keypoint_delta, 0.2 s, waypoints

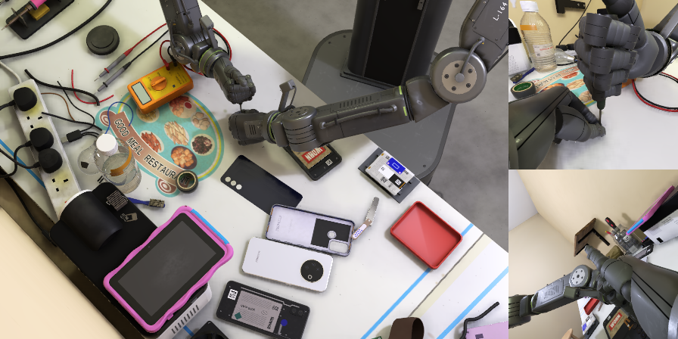R -15 1251 707, 98 -10 -17, -18 -15 -97, 0, tips 59 78 67, 20 36 49, 5 35 43, -10 34 39, -24 31 41. L -69 1369 703, -15 77 63, 97 0 23, 0, tips 15 -34 106, 14 -43 106, 6 -37 57, -8 -34 51, -18 -33 47. Base. Camera 1380, -3 92 39, 100 3 0

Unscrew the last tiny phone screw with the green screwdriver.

R500501500500499500500499500t495503500i500502497m500503501r499502499l500501499 L500501500499501499499501499t498491497i501506499m500500500r500500499l500499499 B500500500
